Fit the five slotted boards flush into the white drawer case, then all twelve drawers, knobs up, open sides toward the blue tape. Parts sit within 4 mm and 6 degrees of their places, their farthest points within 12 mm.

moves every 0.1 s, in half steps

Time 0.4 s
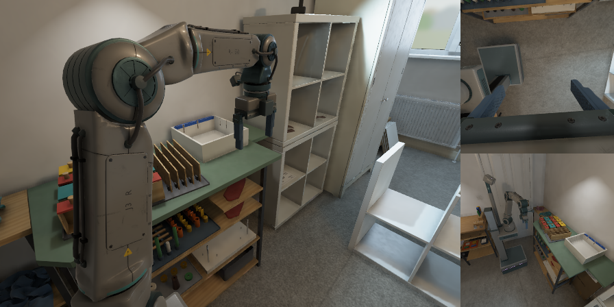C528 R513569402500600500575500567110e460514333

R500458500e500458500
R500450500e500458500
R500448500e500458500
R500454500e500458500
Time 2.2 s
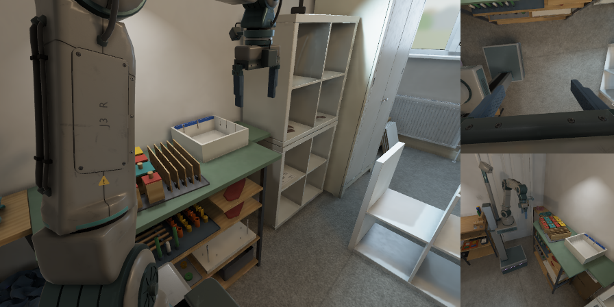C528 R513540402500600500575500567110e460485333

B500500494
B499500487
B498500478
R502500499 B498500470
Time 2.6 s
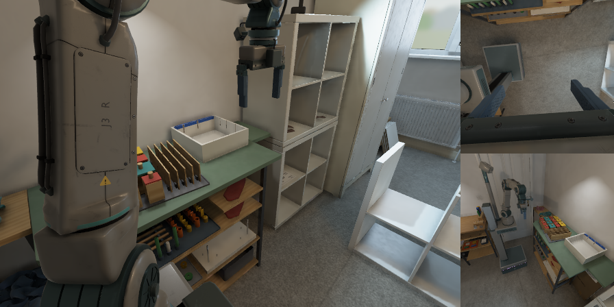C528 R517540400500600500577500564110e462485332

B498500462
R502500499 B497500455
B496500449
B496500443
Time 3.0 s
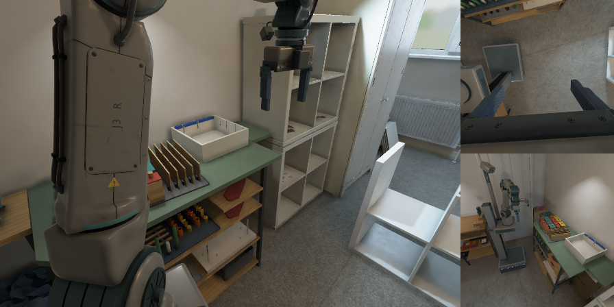C528 R529540393500600500583500555110e468485331

B496500438
B496500433
B495500428
B495500423
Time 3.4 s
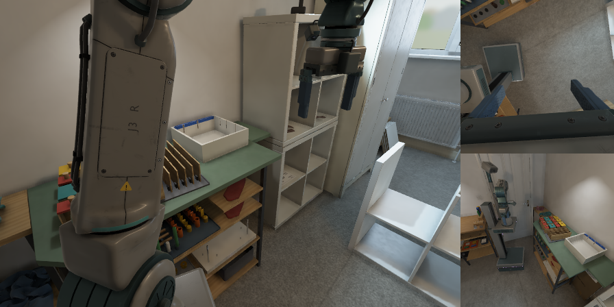C528 R551540375500600500593500536110e477485328

B494500420
B494500417
R502500499 B494501415
B495501414
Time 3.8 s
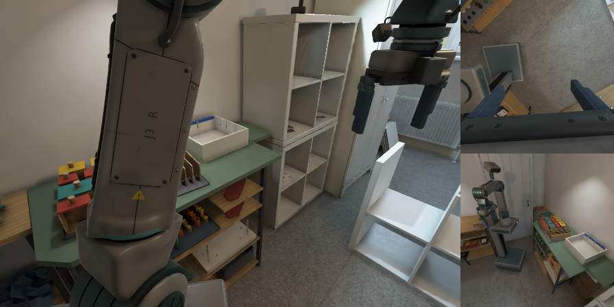C528 R570540349500600500599500513110e487485322

B495501414
B494501415
B494501416
R499498498 B494501418
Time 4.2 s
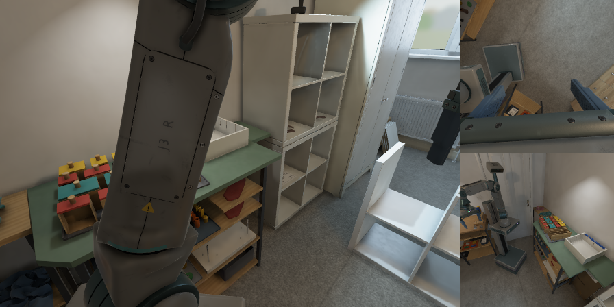C528 R581540323500600500600500491110e495485314

B495501421
B495501425
B495501429
B495500433
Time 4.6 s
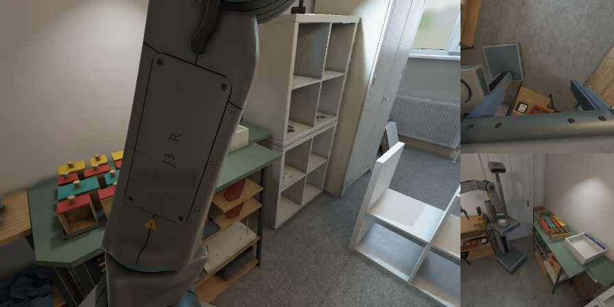C528 R587540290500600500594500465110e501485304

B496500439
R500500503 B497500445
B497500451
B497500458
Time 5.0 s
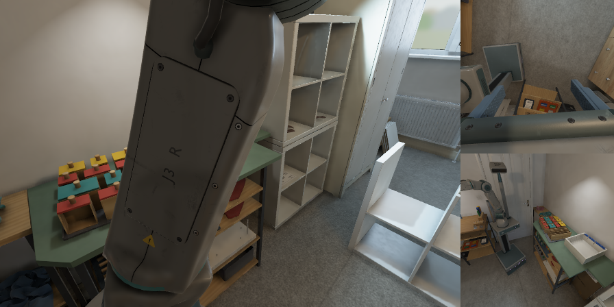C528 R586540268500600500587500450110e503485296

B498500465
B498500473
B499500480
B499500488
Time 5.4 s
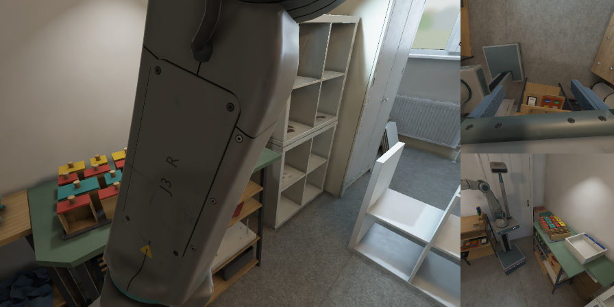C528 R584540257500600500582500443110e504485292

R500500503 B501500495
B507500496
B517500492
B529500484
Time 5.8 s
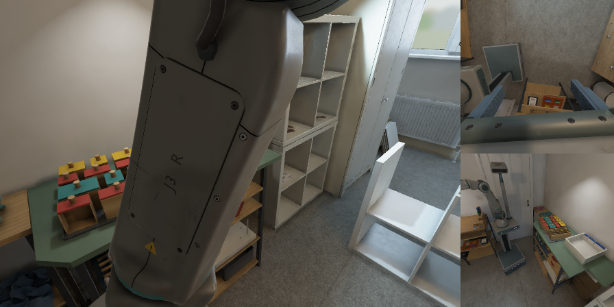C528 R584540256500600501581500442110e506485294

B540499476
R503500500 B550499470
B557498467
B562498466
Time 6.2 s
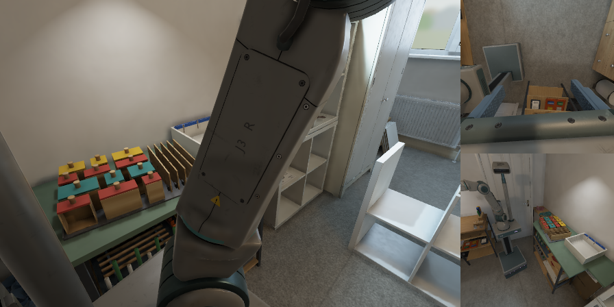C528 R595540263500600500576500435110e519485307

B565498464
B566498465
B565498464
B562498466
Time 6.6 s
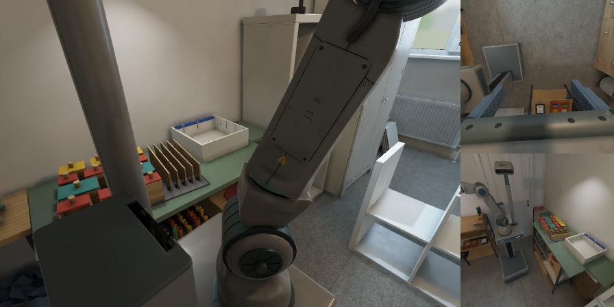C528 R611540272500600500569500427110e540485322

B556498469
B548499474
B539499479
B529499485
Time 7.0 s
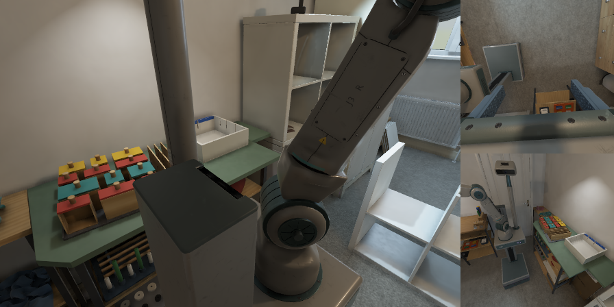C528 R623540277500600500562500422110e556485333

R498500501 B517500490
R497500500 B506500499
B501500505
B503500512
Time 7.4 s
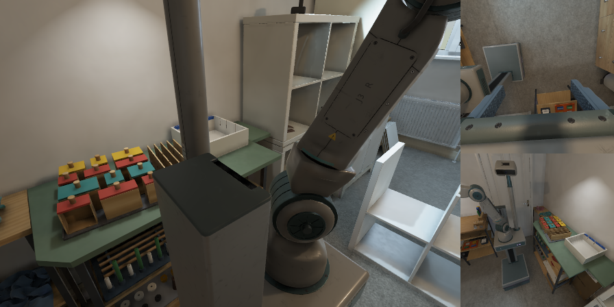C528 R625540278500600500561500421110e560485335

B506500519
B509500526
R501500502 B511500531
B514500537
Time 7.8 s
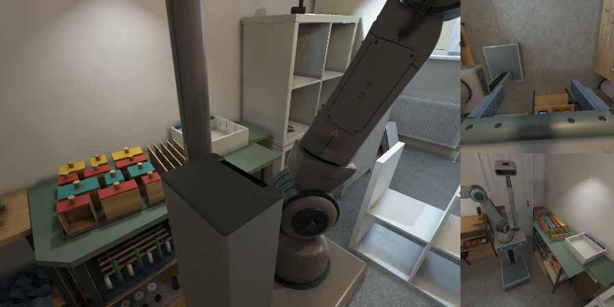C528 R632540287500600500566500425110e562485340

B516500543
R502500503 B517500549
B519501554
B521501560
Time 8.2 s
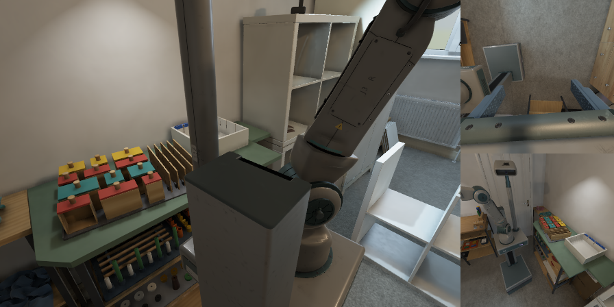C528 R643540308500600500576500435110e567485351

B523501564
B525501569
R498500501 B526502573
B527502578
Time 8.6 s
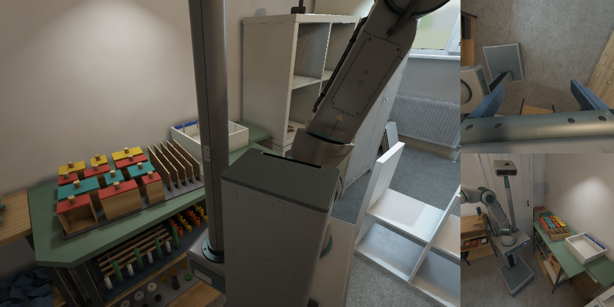C528 R652540336500600500586500449110e570485367

B528502580
B529502582
B530503585
B531503586
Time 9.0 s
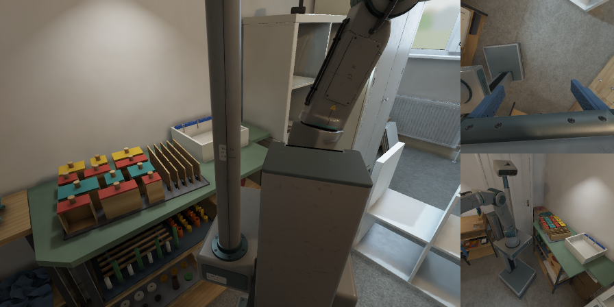C528 R657540382500600500597500474110e570485387

B531503586
B531503585
B531503586
B531503585
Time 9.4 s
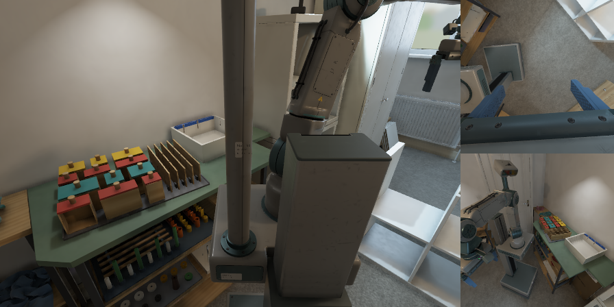C528 R650540425500600500600500500110e564485408

B531503584
B530503582
B529503579
B528503576
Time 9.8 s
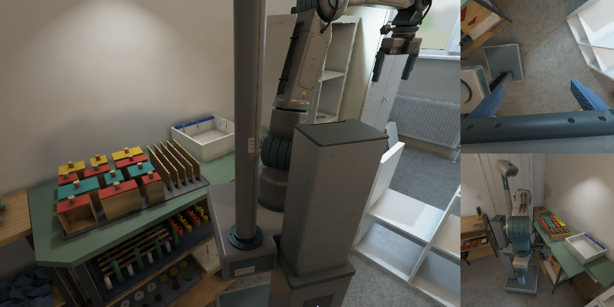C528 R632540464500600500597500525110e553485426

B527503573
B526502570
B524502566
B523502562
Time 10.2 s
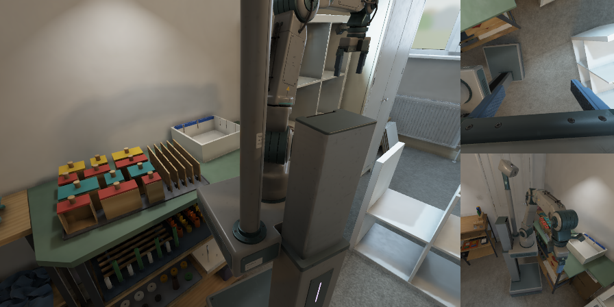C528 R610540493500600500589500545110e541485439

B521502559
B519502553
B517502548
B516502542
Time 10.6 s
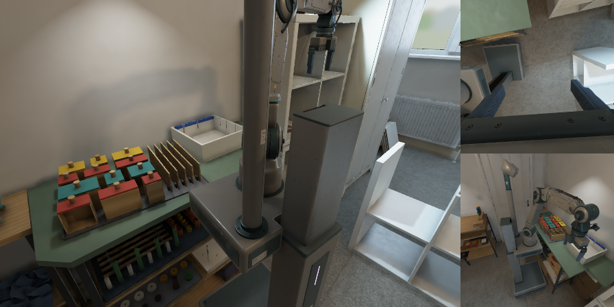C528 R588540512500600500581500559110e530485447

R502500499 B513502536
B511501530
B508501525
B506501519
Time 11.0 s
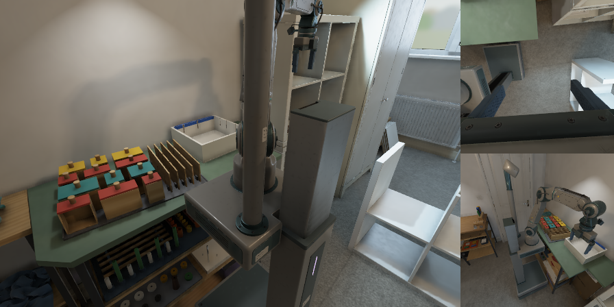C528 R577540520500600500575500566110e523485451

B504501513
R502500499
hold
hold
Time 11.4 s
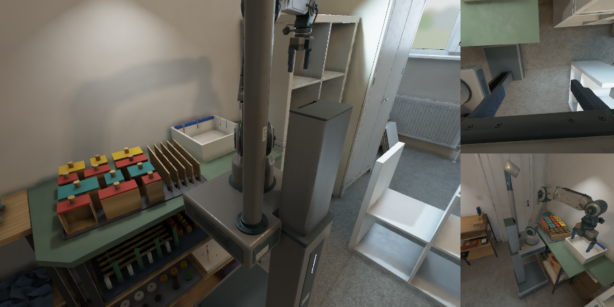C528 R573540523500600500573500568110e521485452

R490488497 B500500500
R475476496500500500460
R446474490500500500460
R418482486500500500460
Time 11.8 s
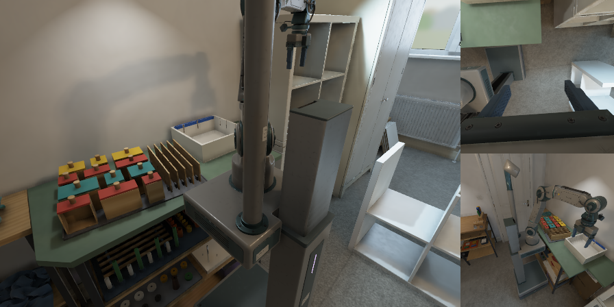C528 R567536521500600500574500568074e520483448

R393492482500502500460
R381500480500504500460
R376506480500504503485
R377510478500504503500
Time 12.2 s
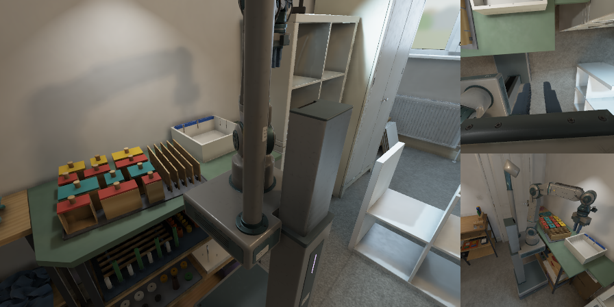C528 R543536517500600500575500566020e518480433

R377514478498506501500
R376514480498506501500
R376514480498506501500
R376516480500506500500
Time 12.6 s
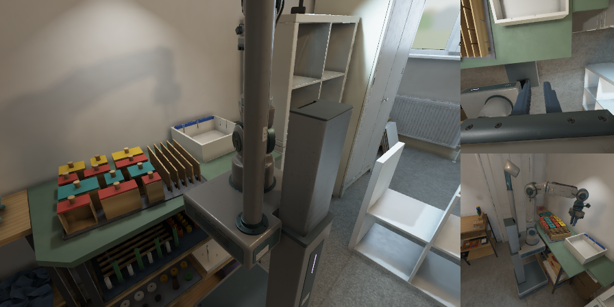C528 R516539512500600500578500563020e518480425

R376514480501506502500
R376514480500504503500
R377512478498504501500
R376510480498506501500
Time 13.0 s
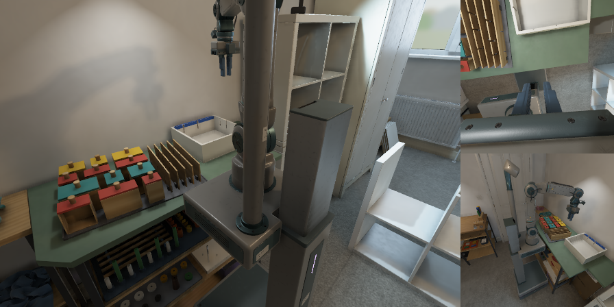C528 R490542507500600500580500560020e517480424

R376506480500506500500
R376504480500506500500
R376508480
R377518478500504503500
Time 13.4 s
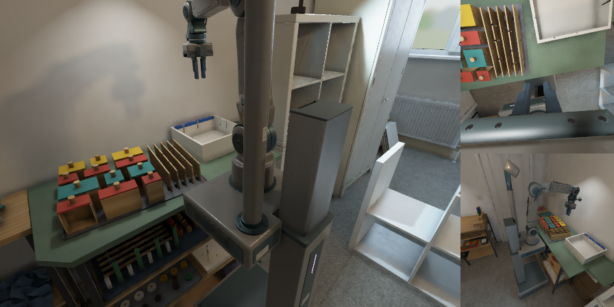C528 R463543502501600500582499557020e511480429

R380530479500504503500
R386542480
R404558484500502500500
R429576488
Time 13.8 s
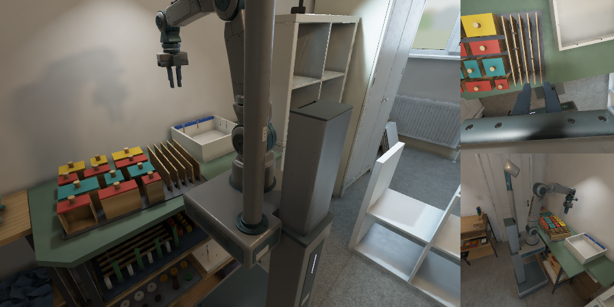C528 R439552497500600500584500555020e501482437

R461596494
R486612498
R500620500
R503622500
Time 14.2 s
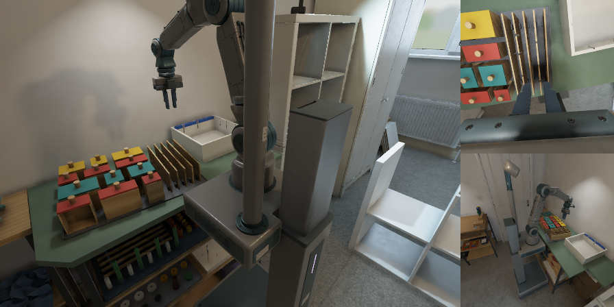C528 R434575496500600499584500555020e494484443

R503624500
R503624500
R503622500502500499500
R503616500
